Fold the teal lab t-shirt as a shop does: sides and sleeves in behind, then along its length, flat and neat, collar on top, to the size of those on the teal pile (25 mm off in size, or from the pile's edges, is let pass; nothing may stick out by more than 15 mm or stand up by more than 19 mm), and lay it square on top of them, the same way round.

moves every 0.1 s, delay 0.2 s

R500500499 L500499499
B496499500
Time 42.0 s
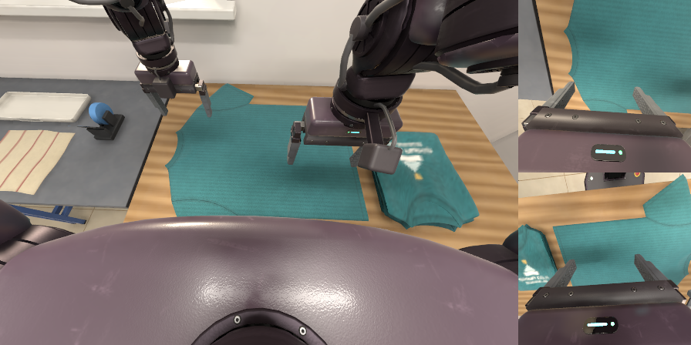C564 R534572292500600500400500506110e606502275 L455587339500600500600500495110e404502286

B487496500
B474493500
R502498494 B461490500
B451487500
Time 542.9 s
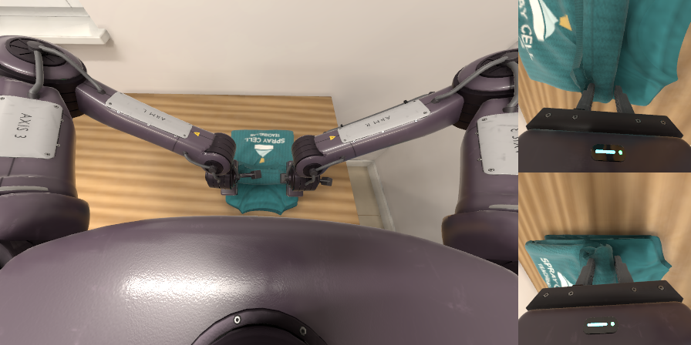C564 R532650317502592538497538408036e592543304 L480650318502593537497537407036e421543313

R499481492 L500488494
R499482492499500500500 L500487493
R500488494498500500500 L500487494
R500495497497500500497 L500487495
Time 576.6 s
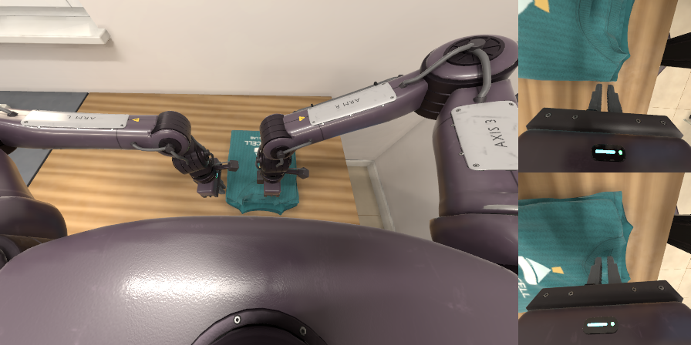C564 R513646305500600500498500400010e578542309 L471643304516599498497499400009e392548294

R489505501 L485495505500500496500
R493504500 L489496504500499497500
R495502500 L493497502500500498500
L497499500
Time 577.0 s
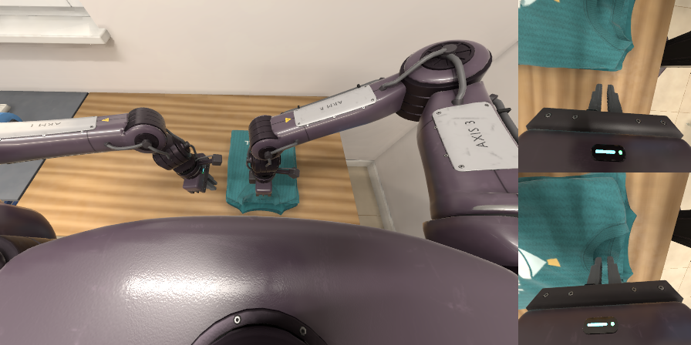C564 R507648306500600500498500400010e572545311 L464641307524597498497499400009e383548283

hold
hold
L500499499
L500499499
hold
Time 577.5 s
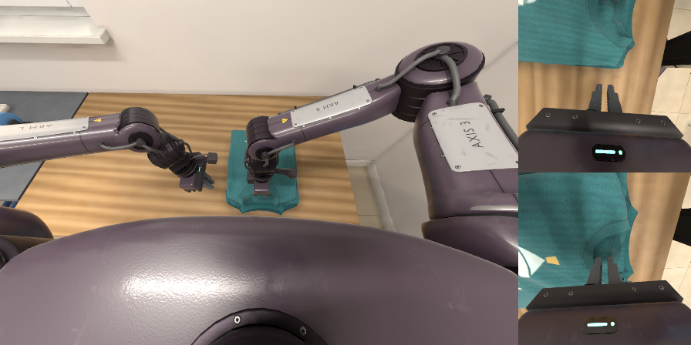C564 R506649307500600500498500400010e571545311 L462640308526597498497499400009e381548280

hold
R502500499
hold
hold
hold
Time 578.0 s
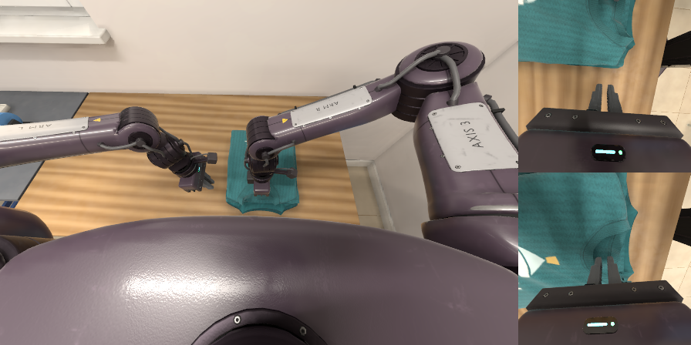C564 R506649307500600500498500400010e571545311 L462640308526597498497499400009e381547280

R501501499
R501504499
R500506499
R500507498
R500507498
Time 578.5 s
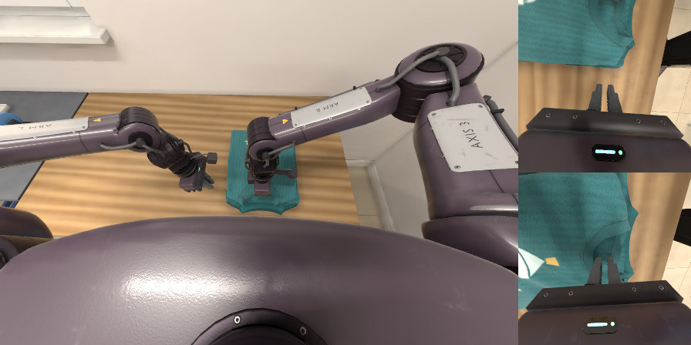C564 R506650307500600500498500400010e571546311 L462640308526597498497499400009e381547280

R500506499
R500505499500501500500e497500501
R501504499 Le501496503
R501502499
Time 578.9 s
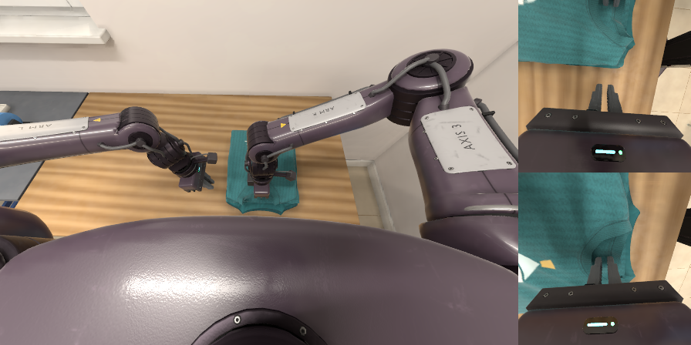C564 R506652306500600500498500400010e570548311 L462640308526597498497499400009e381547280

hold
hold
hold
hold
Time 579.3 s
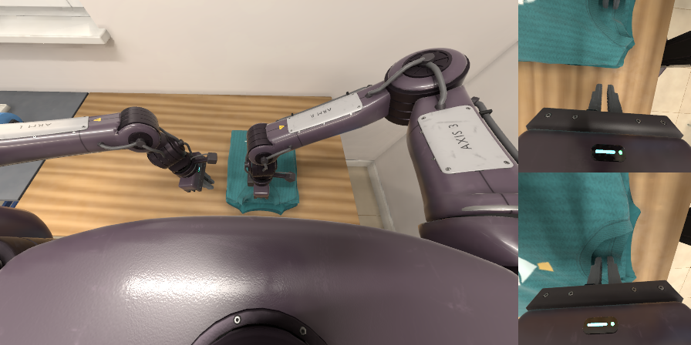C564 R505654306500600500497500400010e569547311 L462640308526597498497499400009e382546280

R501500499
R501501499
R501502499
hold
R501501499
R500501499
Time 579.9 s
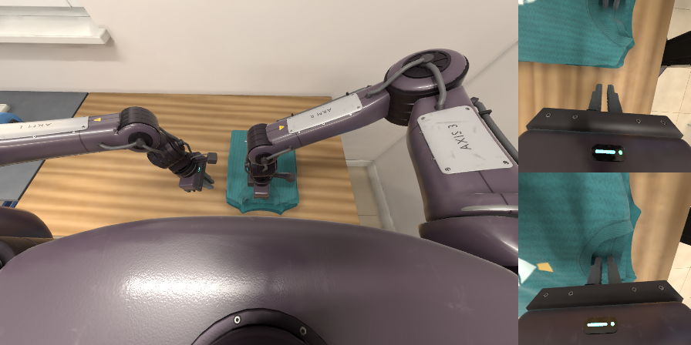C564 R505655306500600500497500400010e569548311 L462640308526597498497499400009e382546280

R500501499
R501501499
R501501499
R501502499
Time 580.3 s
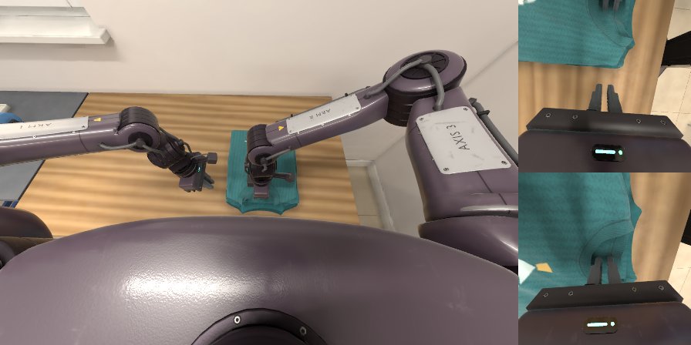C564 R505655306500600500497500400010e569548311 L462640308526597498497499400009e382546280

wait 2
R501502497
R501502496
R501502495
R501502494
R500502493
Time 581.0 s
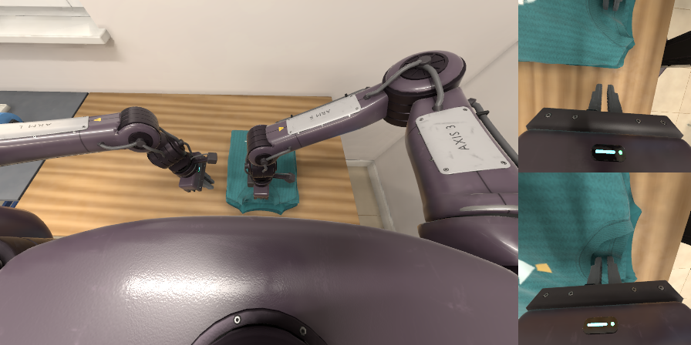C564 R505655306500600500497500400010e569548311 L462640308526597498497499400009e382546280

R500502493
R501502493
R501502493
R501502493
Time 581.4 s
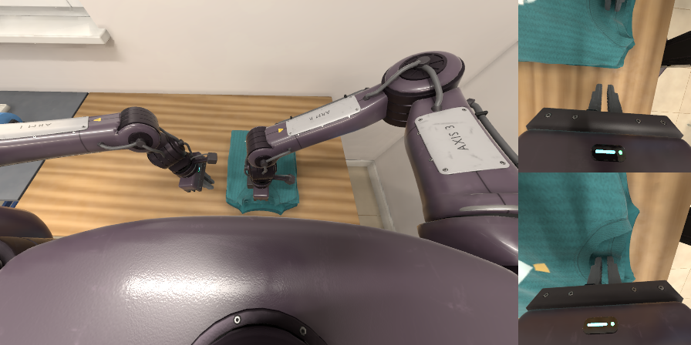C564 R505655305500600500497500400010e569549311 L462640308526597498497499400009e382547280

R501502493
hold
hold
hold
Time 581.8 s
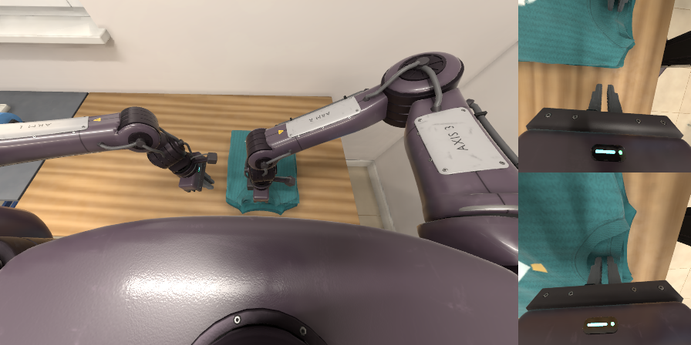C564 R505655304500600500497500400010e569549311 L462640308526597498497499400009e382546280

hold
R501502494
R501502493
R501502493
R501502493
R501502493
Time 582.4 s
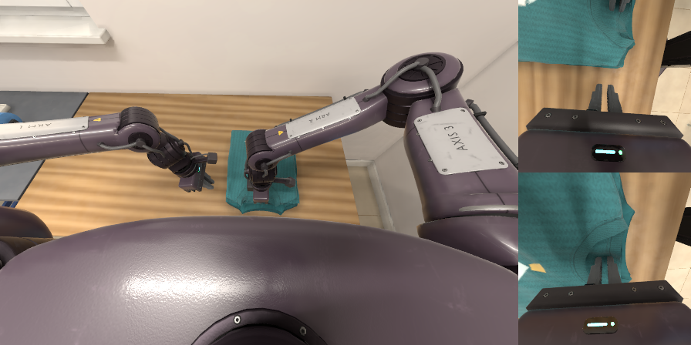C564 R505655303500600500497500400010e569549311 L462640308526597498497499400009e382546280

R501502494
R501502494
R501502494
R501502494
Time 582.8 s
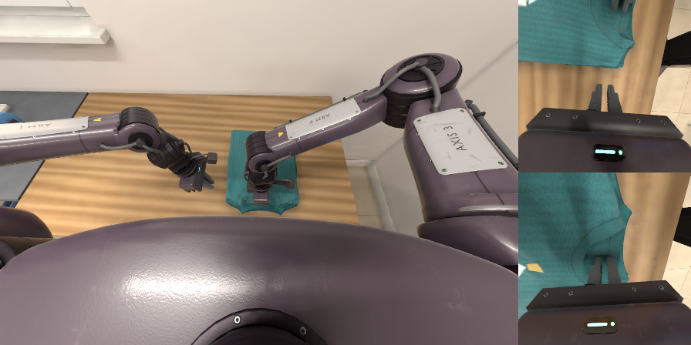C564 R505655301500600500497500400010e568549311 L462640308526597498497499400009e382546280

R501502493
R501502493
hold
hold
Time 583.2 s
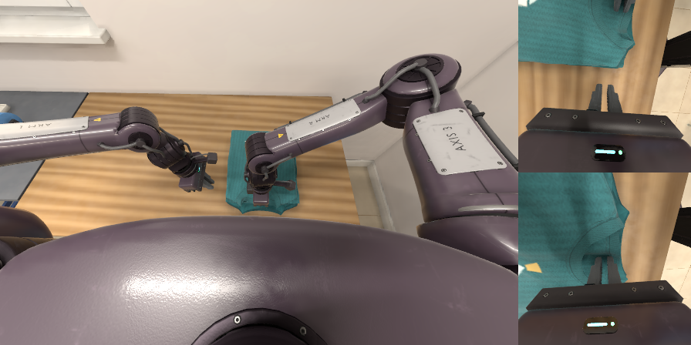C564 R505655300500600500497500400010e568549311 L462640308526597498497499400009e382546280

R502502496
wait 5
R501499498
R501498497
R501495497
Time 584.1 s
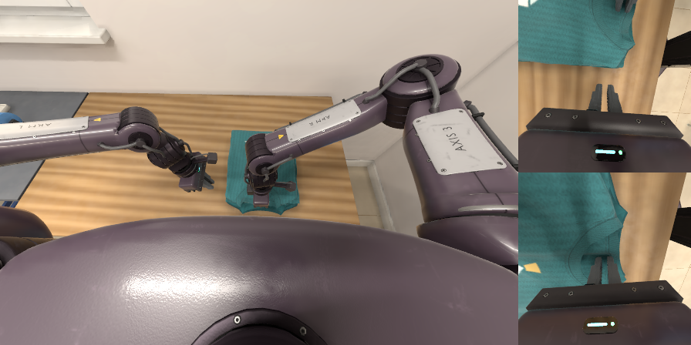C564 R505655300500600500497500400010e569550311 L462640308526597498497499400009e382546280

R501491498500499500500
R501489500
R501489500500500500503
R502489500500500501500
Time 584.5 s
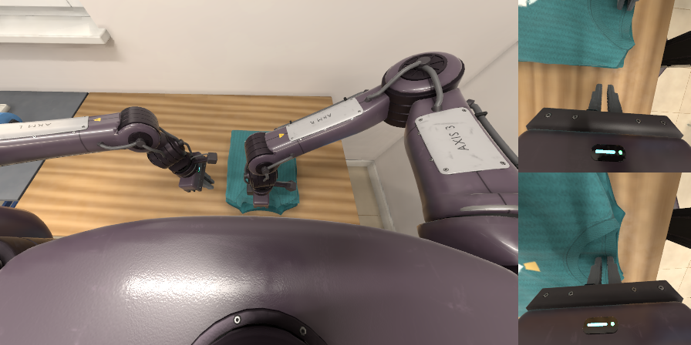C564 R505653299500600500497500400010e569548311 L462640308526597498497499400009e382546280

R503488501500500502505
R506489502500500503500
R510490503500500504505
R514490504500500504500
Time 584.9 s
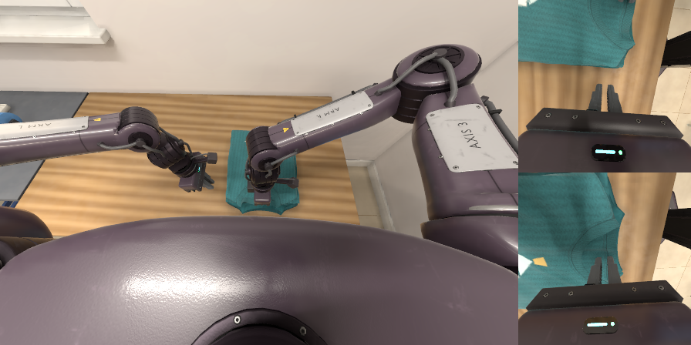C564 R506648300499600500498500400012e572546311 L462640308526597498497499400009e382546280

R517490505500500503503
R521490505500500503500
R524491506500500504500
R528491508500500504500e537490483
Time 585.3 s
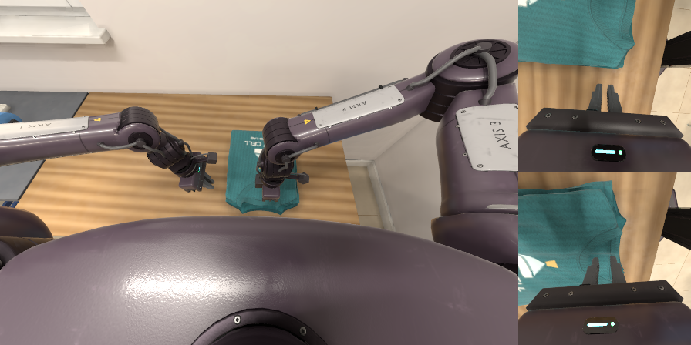C564 R511644302493600500498500400020e582543308 L462640308526597498497499400009e382546280

R531491509500500503505
R533492509500500503500
R536493510500500503500
R539493511501500504500
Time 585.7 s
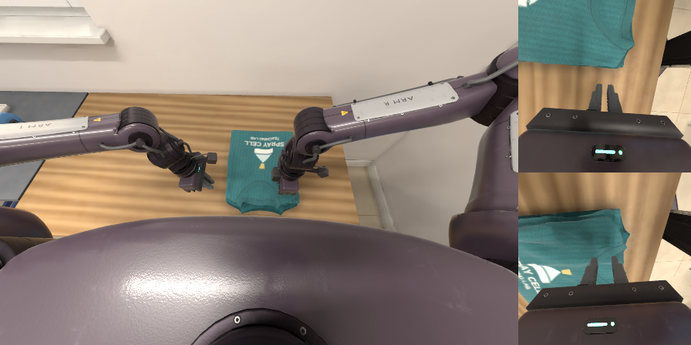C564 R523640305488599500498500400025e598539300 L462640308526597498497499400009e381547280

R540493511501500503504
R537494510500500503500e526496470
R533496509
R525497507500500501500
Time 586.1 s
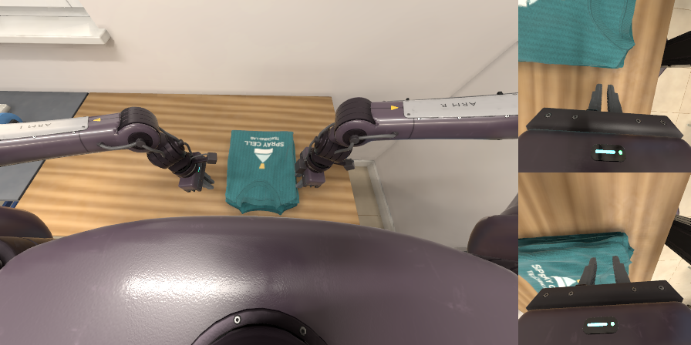C564 R539637310482598501498500400029e615538286 L462640308526597498497499400009e381547280

R517498505500500501500
R509499502
hold
hold
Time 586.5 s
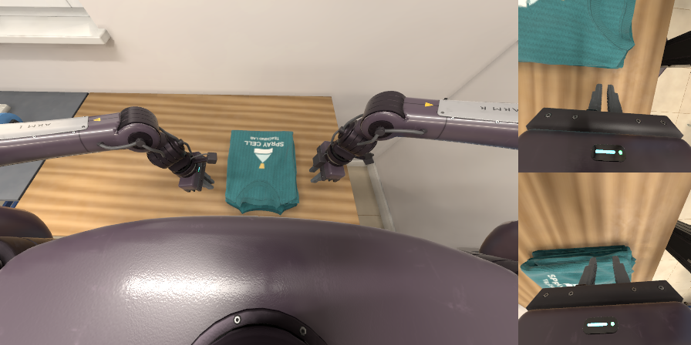C564 R551635314479598500498500400029e622537276 L462640308526597498497499400009e381546280

hold
hold
R498500498
R495501497500500499496
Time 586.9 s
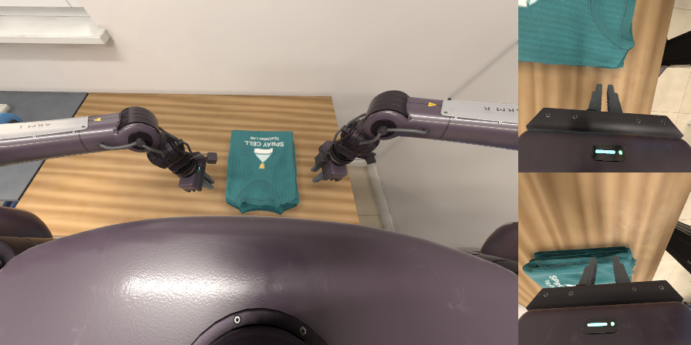C564 R551635314480598500498500400029e622537276 L462640308525597498497499400009e381546280

R491502496500500497500
R489503495500500496495
R487504495500500495500
R486505494500500495495
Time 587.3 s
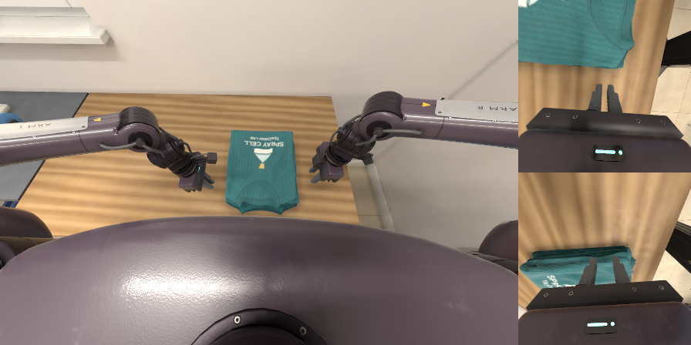C564 R549636313482598500498500400029e620537279 L461640308525597498497499400009e381546280

R487506494501500495500
R488507494500500495495
R488508494500500495500
R489508495500500494496
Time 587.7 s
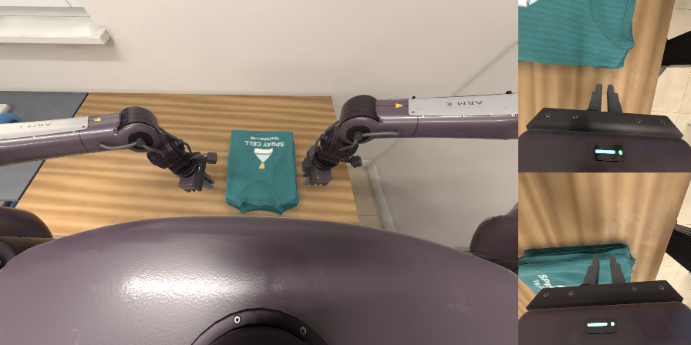C564 R544639311489599500498500400019e614537287 L462640308525597498497499400009e381546280

R490508495500500495500
R489509495500500496500
R489510494e479503514
R489510494e485504510
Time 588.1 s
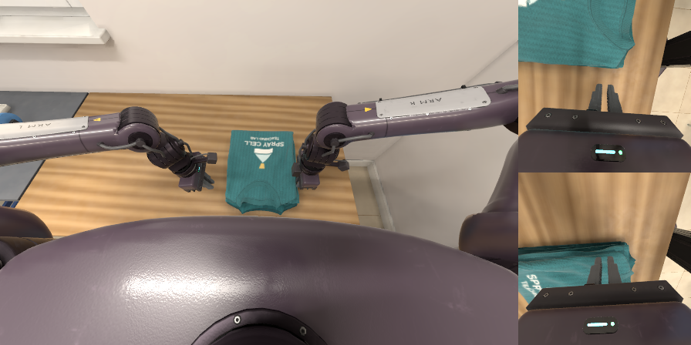C564 R539642309497600500498500400010e604539296 L462640308525597498497499400009e381546280

R492511495
R495513496
R498513497
R500512498
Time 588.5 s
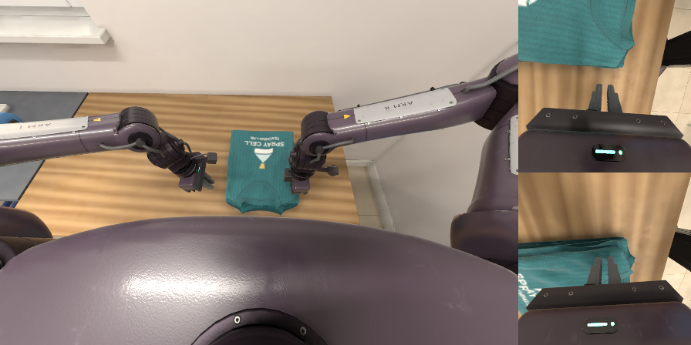C564 R534647307500600500498500400010e598541301 L462640308526597498497499400009e381546280

R500510499
R500507500501500500500
hold
hold
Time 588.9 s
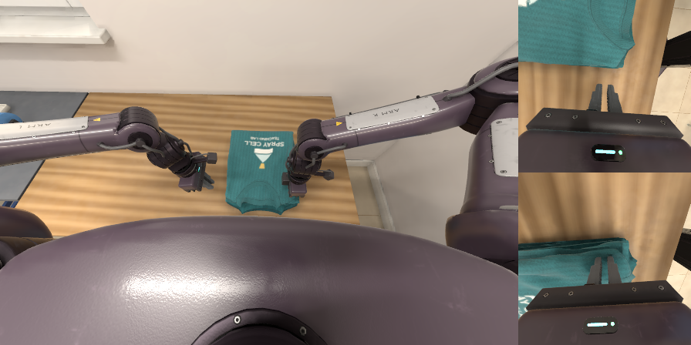C564 R533653307499600500498500400010e596545302 L462640308526597498497499400009e381546280

R501500499
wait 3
R501501499
hold
R501501499
hold
R501501499
R501501498
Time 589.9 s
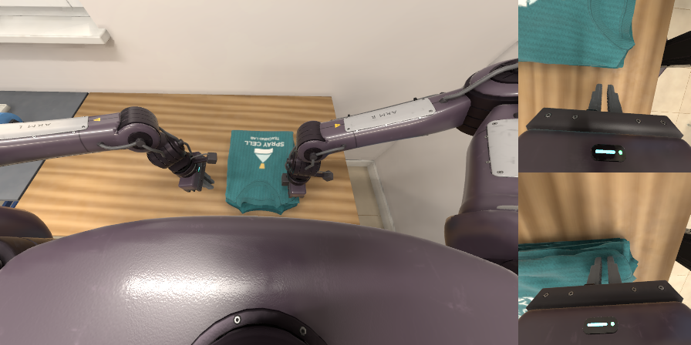C564 R533654307500600501498501400010e596545302 L462640308526597498497499400009e381546280

R501501497
R502501496
R502502495
R502501495
R503501494
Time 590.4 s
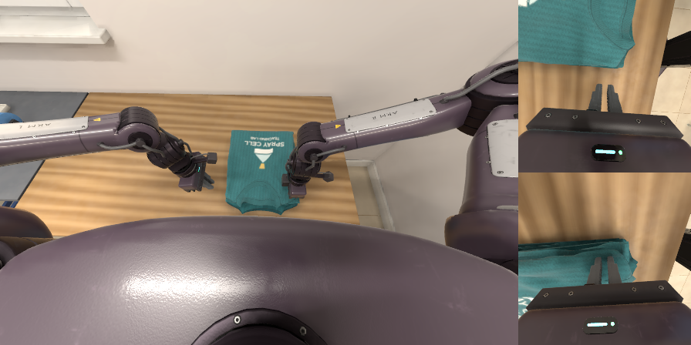C564 R533654306500600501498501400011e596545302 L462640308526597498497499400009e381546280

R503502494
R502502494
R502501494
R503501494
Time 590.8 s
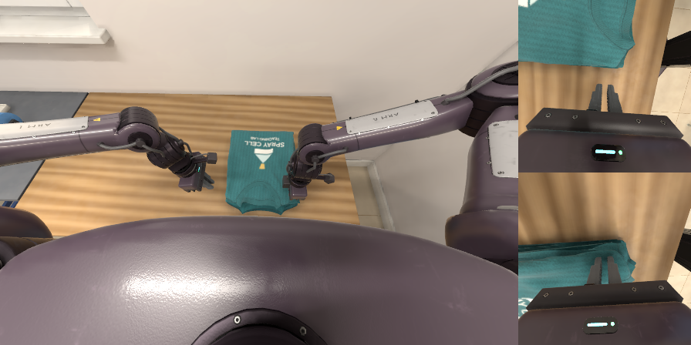C564 R534654305499600501498501400011e597546301 L462640308526597498497499400009e381546280

R503502494
R502502494
hold
hold
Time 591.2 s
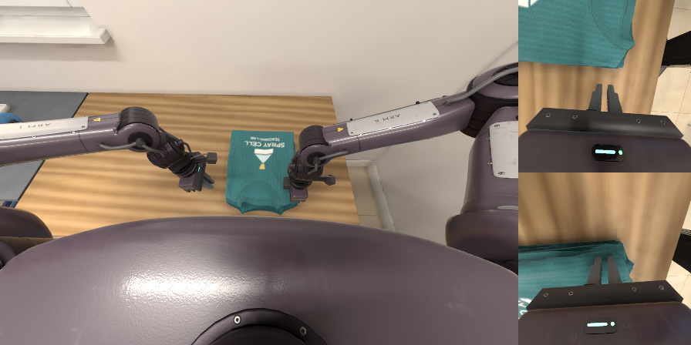C564 R534654304499600501498501400011e598546301 L462640308526597498497499400009e381546280

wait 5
R502502496
R503502495
R503502494
R503502494
R504502494
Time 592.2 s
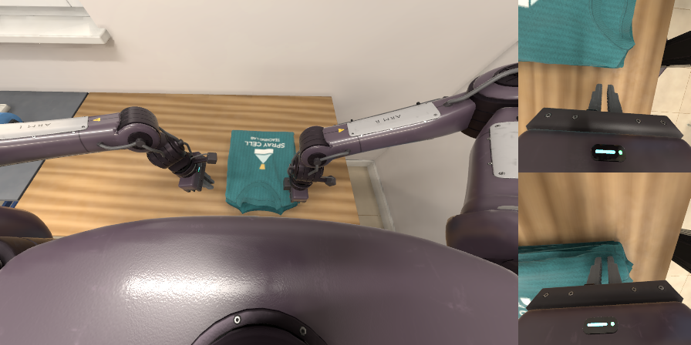C564 R534654303499600501498501400011e598546301 L462640308526597498497499400009e381546280

R504502494
R503503494
R503503494
R504502494
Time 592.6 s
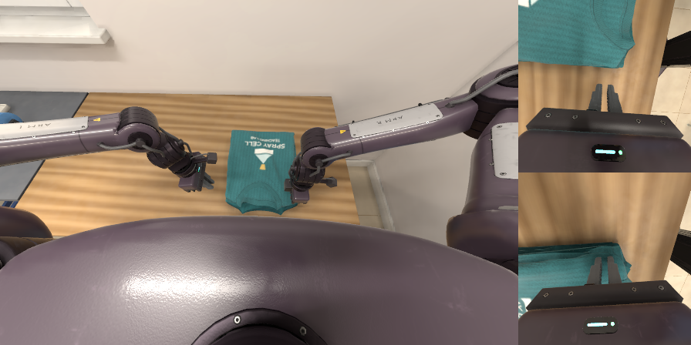C564 R535654302499600501498501400011e599546300 L462640308526597498497499400009e381546280

R504502494
hold
hold
hold
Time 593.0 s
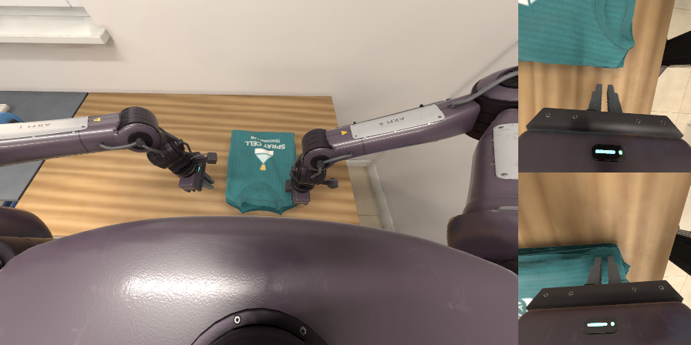C564 R536654301499600501498501400011e599546300 L462640308526597498497499400009e381546280

hold
L504499499500500501500
L507500499500499503500
L510501499501499505500
L512501498501500506500
L513502498500500507500
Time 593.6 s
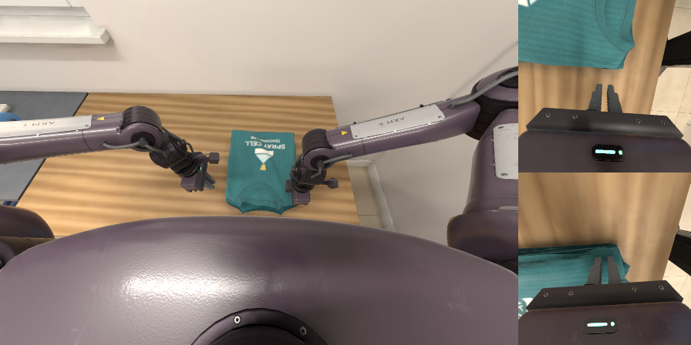C564 R536654301499600501498501400011e599546300 L463640308524597498497499400009e383546283

L513504498500500508500
L514505498501500508500
L513505499501500508500
L512505499500500508500
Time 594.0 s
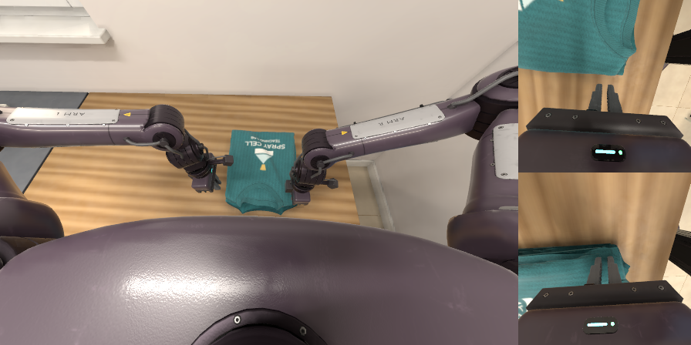C564 R536654301499600501498501400011e599546300 L468642308514599499498499400009e392546294

L512506499500500507500
L513507498501500505500
L513508498
L510510498
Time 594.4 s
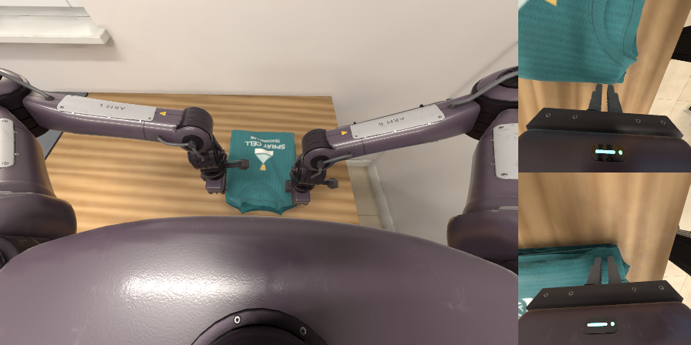C564 R535654301499600501498501400011e599546300 L473644307502600500498500400009e404547305

L507511498
L504512498e507503504
L501512499e505503502
L501509499e502507500
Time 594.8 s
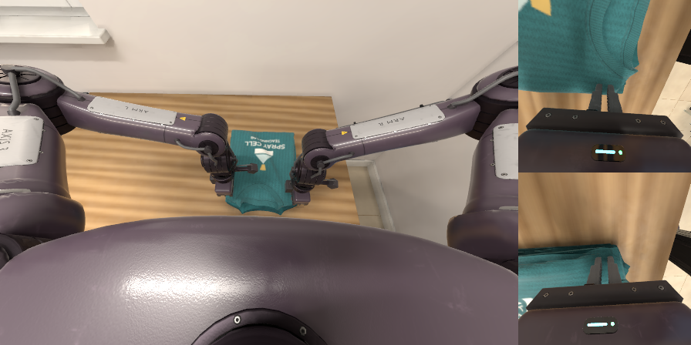C564 R535654301499600501498501400011e599546300 L478649307500600500498500400009e411550309

L501507499e501506500
hold
L500500499
hold
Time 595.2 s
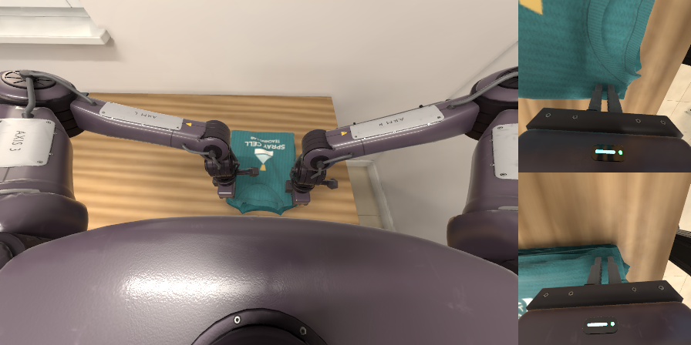C564 R535655301499600501498501400011e599546300 L478654307500600500498500400009e412553309

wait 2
L500501499
L500502499
L500502499
hold
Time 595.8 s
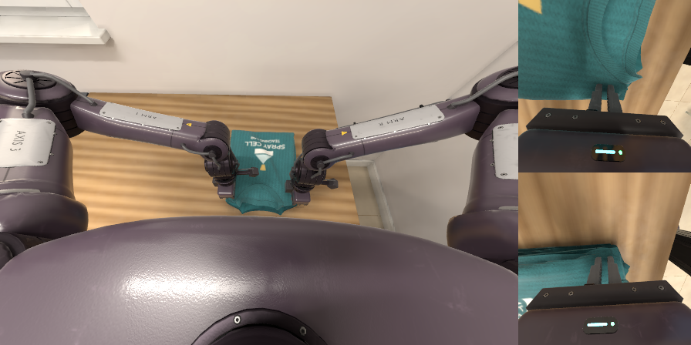C564 R535654301499600501498501400011e599546300 L478654307500600500498500400009e412552309

L500502499
hold
L500502499
hold
L500502498
L500502497
L499502496
L499502495
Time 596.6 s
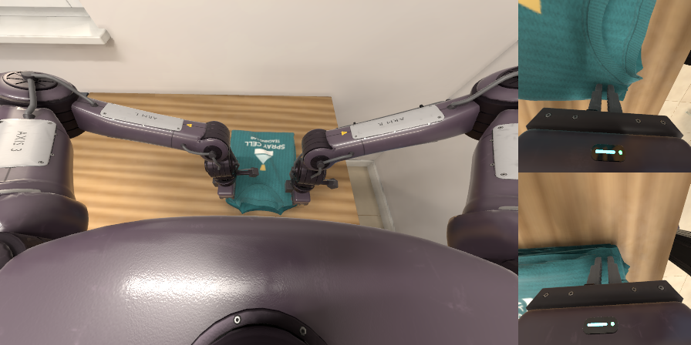C564 R535654301499600501498501400011e599546300 L478654307500600501498501400009e412553309

L499502494
L499502494
L499502494
L499503494
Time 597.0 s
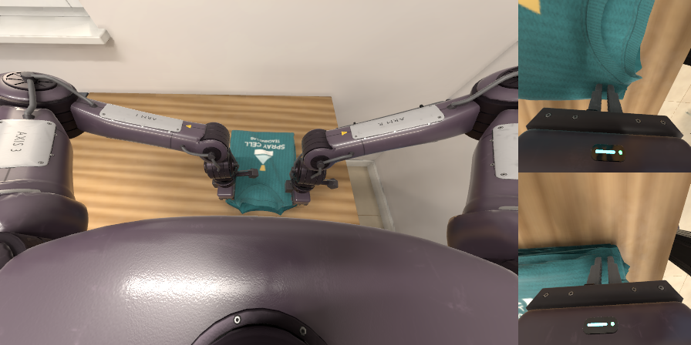C564 R535654301499600501498501400011e599546300 L478654306500600501498501400009e412553309

L499503494
L499502494
L499503494
L499503494
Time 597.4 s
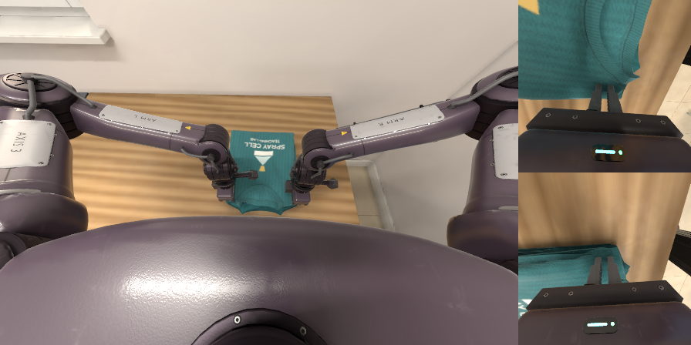C564 R535654301499600501498501400011e599546300 L478655305501600501498501400009e411553309

hold
L500503495
hold
hold
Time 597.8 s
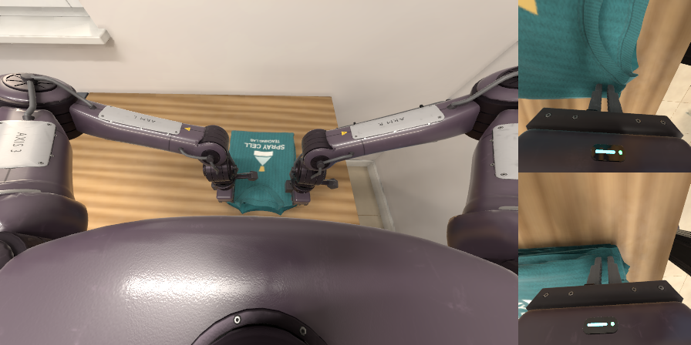C564 R535654301499600501498501400011e599546300 L477655304501600501498501400010e411553308

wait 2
R502500497 L500501495
R502498497499500499500 L499498495
R501494497 L500495497498500501500
R500491498499500499500 L500492499
R499489500 L500489500499500500500
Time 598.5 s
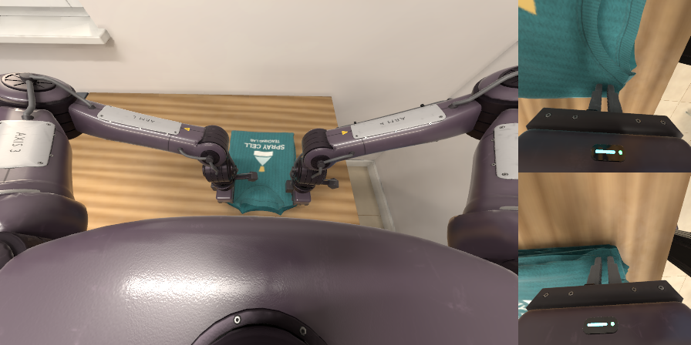C564 R536654301500600501498501400010e599546300 L477654303500600501498501400009e411553308

R499488502499500500505 L500488501499500500506
R499488505 L500488504
R499489509499500500512 L500488509500500500513
R499489517 L500489517
